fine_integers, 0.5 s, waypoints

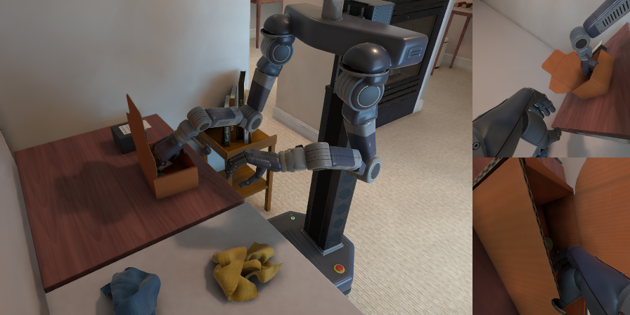R 560 -203 22, 12 -54 -84, 96 28 -5, 49, tips 15 15 124, 21 81 126, 4 77 126, -12 73 122, -27 75 109. L 435 154 154, 64 -18 -75, -51 62 -60, 32, tips 15 -24 124, 21 -70 125, 4 -71 125, -12 -71 122, -28 -73 109. Base. Camera 786 837 748, -38 -74 -56, -89 46 0
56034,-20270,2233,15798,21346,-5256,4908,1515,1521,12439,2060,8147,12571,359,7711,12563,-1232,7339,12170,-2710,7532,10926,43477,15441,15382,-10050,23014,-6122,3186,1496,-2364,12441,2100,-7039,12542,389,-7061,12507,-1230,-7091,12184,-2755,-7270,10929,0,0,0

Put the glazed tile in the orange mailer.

56049,-20294,2620,15709,21392,-5261,5461,1507,1144,12464,2061,8486,12579,359,7912,12573,-1232,7639,12170,-2710,7832,10926,43449,15455,15354,-10051,23057,-6050,3123,1509,-2336,12445,2099,-7016,12555,391,-7068,12503,-1234,-7153,12189,-2747,-7254,10929,42,-44,0
